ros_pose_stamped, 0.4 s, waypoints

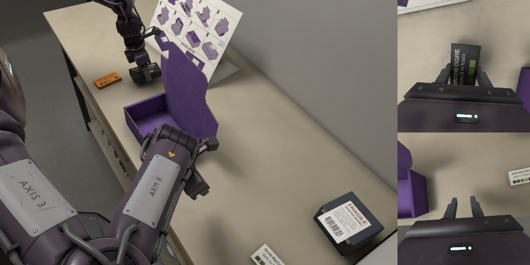R 440 -264 964, 43 2 -90, 5 -100 0, 32. L 525 302 880, 19 -1 -98, -4 -100 0, 57. Base. Camera 198 -618 1665, 35 55 -76, 87 -48 6
right_pose: {position: {x: 0.4399, y: -0.2643, z: 0.9636}, orientation: {x: -0.975, y: -0.027, z: -0.222, w: 0.004}}
right_gripper: {position: 0.0316}
left_pose: {position: {x: 0.5245, y: 0.3021, z: 0.8799}, orientation: {x: 0.995, y: -0.020, z: 0.097, w: 0.003}}
left_gripper: {position: 0.0571}
base: {forward: 0.0000, left: 0.0000, turn_left: 0.000}

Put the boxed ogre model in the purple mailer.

right_pose: {position: {x: 0.4390, y: -0.2647, z: 0.9639}, orientation: {x: -0.975, y: -0.027, z: -0.222, w: 0.005}}
left_pose: {position: {x: 0.4427, y: 0.2337, z: 0.9633}, orientation: {x: 0.998, y: 0.036, z: 0.045, w: 0.030}}
left_gripper: {position: 0.0475}
